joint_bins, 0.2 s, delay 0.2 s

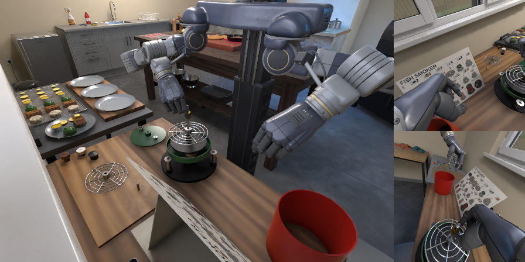R joints 35 73 -77 114 84 -66 22, 346 35 231, -27 18 -95, 50 86 2, 5, tips 15 33 124, 16 60 125, 7 45 63, -10 43 57, -22 42 52. L joints 104 87 -77 107 117 -69 -4, 371 350 280, -8 -37 -93, -98 21 0, 9, tips 15 -30 124, 15 -64 126, 6 -44 74, -10 -40 66, -21 -39 60. Torso joints 595. Base. Camera 741 526 582, -56 -61 -56, -74 67 0

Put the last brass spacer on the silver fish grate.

130 123 123 126 124 131 124 0 128 128 128 128 128 128 128 128 128 128 128 128 128 128 128 128 128 128 128 128 128 128 24 128 128 128 128 128 128 128 128 128 128 128 128 128 128 128 128 128 128 128
